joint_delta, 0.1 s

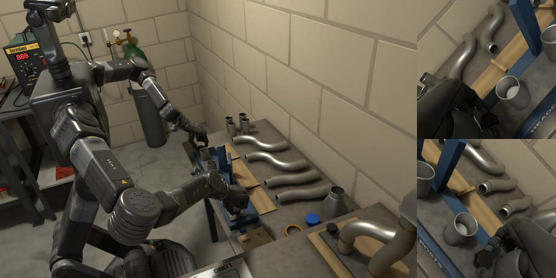R joints 44 67 -78 108 36 -37 44, 413 -293 62, -2 0 -100, 95 30 -2, 9, tips 13 33 123, 15 70 124, 7 45 63, -10 42 56, -22 41 51. L joints 69 46 -110 112 20 -53 82, 414 145 63, 0 1 -100, -96 27 0, 8, tips 23 -33 123, 15 -68 125, 7 -45 63, -10 -42 56, -22 -42 51. Torso joints 367. Base. Camera 181 -1060 876, 19 82 -53, 94 -31 -13

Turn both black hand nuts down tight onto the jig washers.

R434460570537351331755491t510542474i513445466m500500500r500500500l500500500 L574513419464563694328492t497458475i513555464r500499499l500500500 T501 B500500500
